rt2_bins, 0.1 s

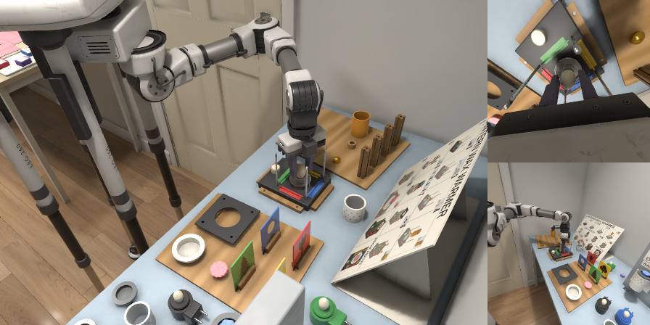R 647 -131 73, 0 0 -100, 83 56 0, 37. Base. Camera 647 -860 754, -15 73 -66, 99 13 -8

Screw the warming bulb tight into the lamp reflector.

0 128 128 128 128 128 165 170 128 128 128
